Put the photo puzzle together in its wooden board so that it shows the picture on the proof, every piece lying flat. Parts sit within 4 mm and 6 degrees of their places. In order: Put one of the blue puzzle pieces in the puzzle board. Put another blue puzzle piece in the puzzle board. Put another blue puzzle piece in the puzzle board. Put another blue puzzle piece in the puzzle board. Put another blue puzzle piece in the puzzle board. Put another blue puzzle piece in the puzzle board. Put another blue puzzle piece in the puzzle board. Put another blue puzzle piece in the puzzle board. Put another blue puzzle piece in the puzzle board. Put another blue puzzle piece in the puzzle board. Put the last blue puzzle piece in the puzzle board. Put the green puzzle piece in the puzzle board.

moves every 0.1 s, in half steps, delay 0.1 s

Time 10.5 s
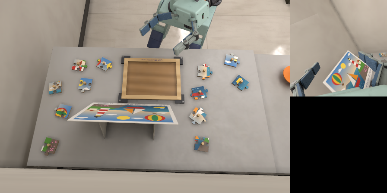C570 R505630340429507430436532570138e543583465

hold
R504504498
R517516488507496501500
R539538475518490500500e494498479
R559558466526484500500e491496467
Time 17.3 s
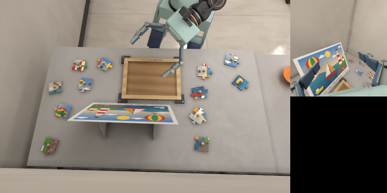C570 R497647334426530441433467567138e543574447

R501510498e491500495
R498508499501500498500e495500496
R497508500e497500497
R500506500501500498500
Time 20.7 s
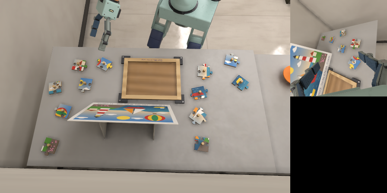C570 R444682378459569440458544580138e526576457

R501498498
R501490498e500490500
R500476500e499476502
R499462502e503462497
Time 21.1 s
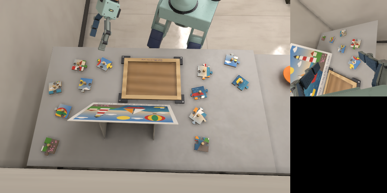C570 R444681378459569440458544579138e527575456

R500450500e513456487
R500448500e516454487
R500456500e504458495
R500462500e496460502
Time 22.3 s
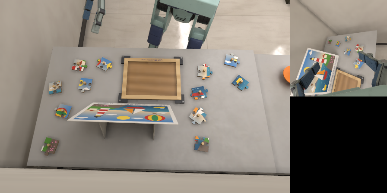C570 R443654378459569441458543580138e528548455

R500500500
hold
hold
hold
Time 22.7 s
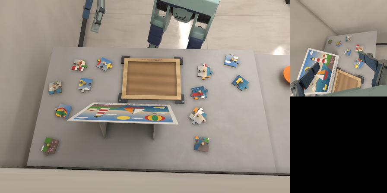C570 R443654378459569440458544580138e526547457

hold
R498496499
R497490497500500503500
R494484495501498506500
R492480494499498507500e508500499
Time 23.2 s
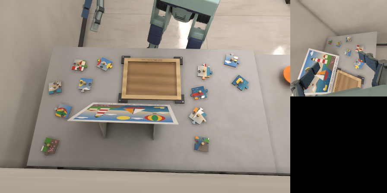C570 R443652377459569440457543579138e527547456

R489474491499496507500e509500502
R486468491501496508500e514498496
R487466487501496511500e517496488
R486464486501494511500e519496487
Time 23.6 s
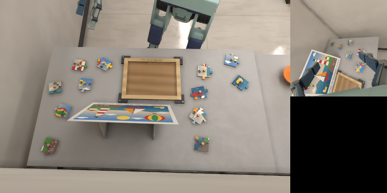C570 R441646375456566440452540578138e530546455

R487462484501494511500e518498484
R486462483503494513500e520498482
R485464480504492514500e517498480
R488470477505492512500e515500476
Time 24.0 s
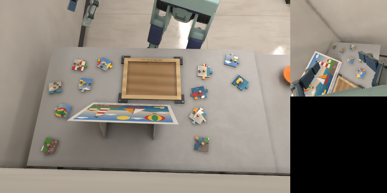C570 R438638372453564439445534577138e534545451

R489474475505492512500e512500473
R491482477507492511500e507500469
R492488472508490509500e503502468
R489496475508490506500e497504466
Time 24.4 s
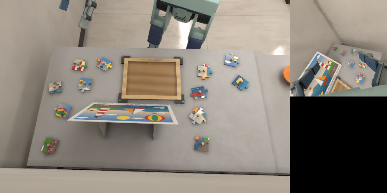C570 R435634367452563439438525574138e537545445

R492504472509490505500e494504464
R492510472509490505500e488506464
R493518474509490502500e484508466
R493524476507490498500e477508468
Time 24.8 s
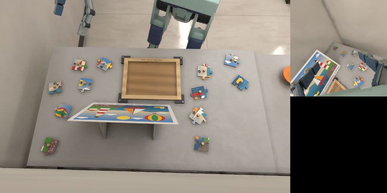C570 R433635361455566440432518571138e535546437

R493528476505490497500e472510471
R492532478505492497500e468510476
R492534481507492495500e467510480
R494532482505492494500e464510484
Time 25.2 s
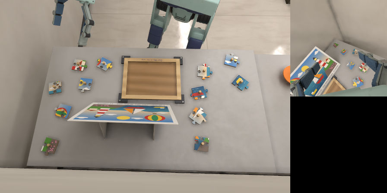C570 R432642356461570440427516567138e529549430

R496530483501492493500e466512488
R496530486501492493500e465512492
R497528487501494493500e465510495
R496522489499496494500e468508497
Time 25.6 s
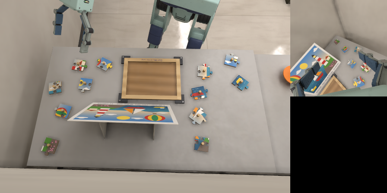C570 R431649352468573439424519563138e522551427

R498518490498496493500e472508500
R498516493498496493500e473508501
R497512495498496496500e477508502
R498510496498496496500e482506503
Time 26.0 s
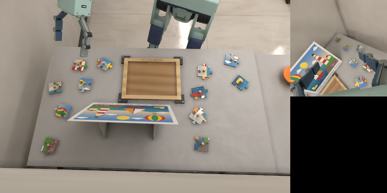C570 R430653350474574438424523560138e515553427

R498506496e486504504
R500504497
hold
R500500500
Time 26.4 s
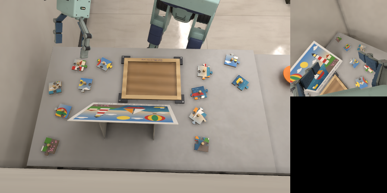C570 R430654350475574437423525559138e512554427

hold
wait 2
R495510493500498500460
R489524488502494501460
R478546477504490501460
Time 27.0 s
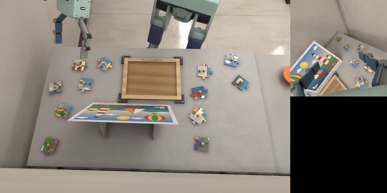C570 R429655349476573437423525559137e512554427

R471562466506484505461
R463582457508480506500
R457590452506478508500
R455594448506478508500
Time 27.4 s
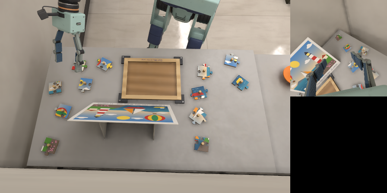C570 R423668342481576438416520550089e500563419

R455594448507478511500
R455594448507478511500
R454592449505478512500
R454584449504478511500
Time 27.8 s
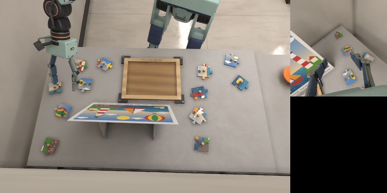C570 R414688331487579439408513536090e486582407

R455572450503478513500
R458550453503480513500
R466530459502482510500
R476512472501488508500
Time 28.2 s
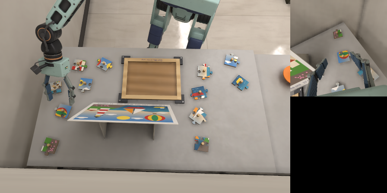C570 R404704321491580440402504520090e477603400

R486504483501494506500
hold
hold
R499500502
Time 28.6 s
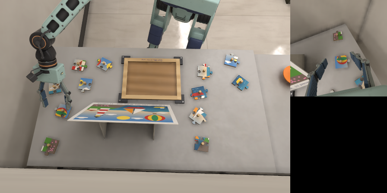C570 R401706316493580441401501513090e475611397

hold
hold
hold
R500514500500500500465
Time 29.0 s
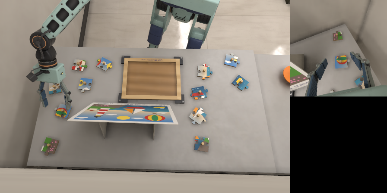C570 R401706316492580441401501514090e475611398

R500530500500500500460
R500544500500500500460
R500546500499500502460
R500540500499500502463
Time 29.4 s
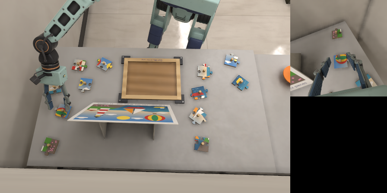C570 R401713317492580441401500514057e474615397

R500530500500500500474
R500518500
R500510500
hold
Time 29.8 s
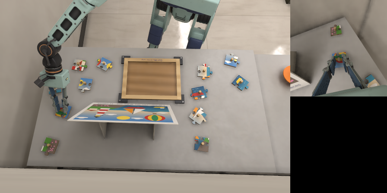C570 R401718317492580441401500514024e473619397

hold
R500500500500500500476
hold
hold
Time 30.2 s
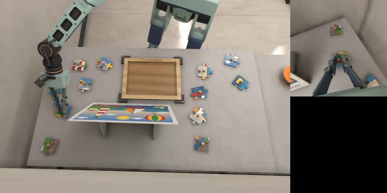C570 R401719317492580441401500514013e473620397

hold
hold
hold
hold
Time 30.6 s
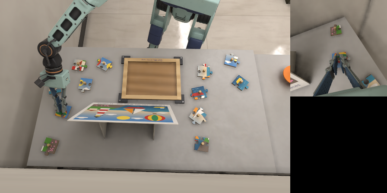C570 R401718317492580441401500514010e473620397

hold
R500486500
R502470501
R511446506500504500500e512440510
R524430515500512500500
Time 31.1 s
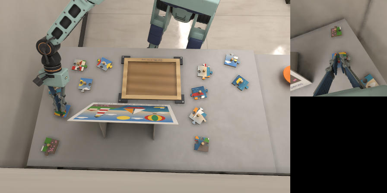C570 R401714317492580441401500514010e473617397

R547438528500522500500
R569458539501530498500
R590482545500536497500
R597494549500540497500
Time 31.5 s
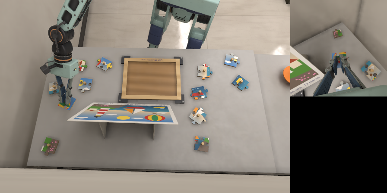C570 R413703323480579442405500532010e481594401

R579502539501530498500
R555512527505518497500e470482571
R536510516503512497500e448508576
R529498509498512499500e455512567
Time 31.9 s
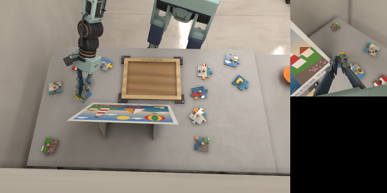C570 R428704330470580449414500551010e482581414

R534494510497512500500e480504540
R535498508499512502500e490502525
R547502513500516500500
R577502522501526498500
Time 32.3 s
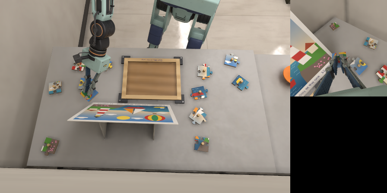C570 R435703333464580451419500559010e476582425

R606498522500534500500
R619500523500536500500
R618502520500536500500e525494451
R618502517501534498500e530500439
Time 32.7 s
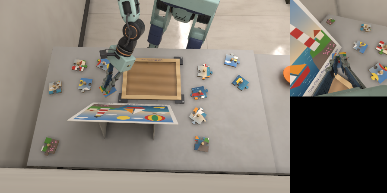C570 R458703337454579460436501577010e478581423

R621502514501534498500e536504428
R620504511503532500500e542510421
R622504510503532500500e549516416
R624504506501532498500e554522415
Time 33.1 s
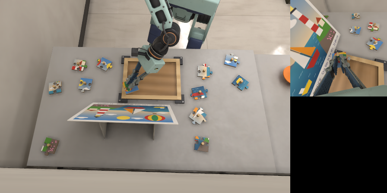C570 R484703340446580473456501590010e485581409

R623502505501532498500e559526416
R624502504501530498500e563530417
R617504500501528498500e565532424
R606508497501524498500e563536433
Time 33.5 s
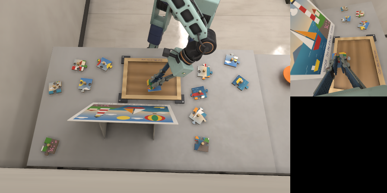C570 R510703341441580485477501597010e497586391

R585516497501518498500e553536445
R557526500500512500500e537536458
R531532500500506500500
R514534499
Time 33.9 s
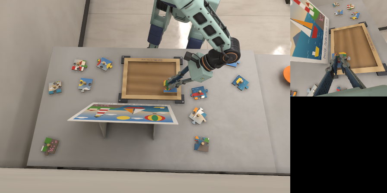C570 R526707341440580493490501599010e508594379

R504526498
R498516499
R499508502
hold
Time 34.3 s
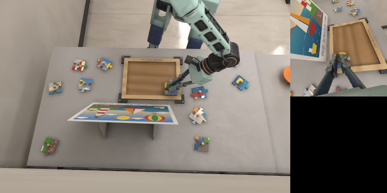C570 R527712340440580494490500600010e510598376

hold
hold
R501500498500502500500
hold
R500500500
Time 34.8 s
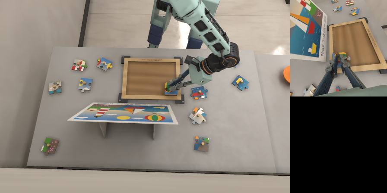C570 R527712340440580494491501600010e510598376

hold
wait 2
R499506502
R497510503
R497512503
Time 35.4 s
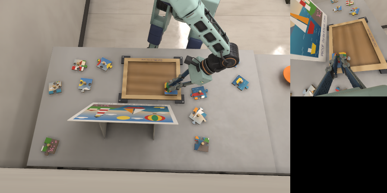C570 R527713341440580494491500600010e510599375

R499508502
R500506500
R500504500
R500504500
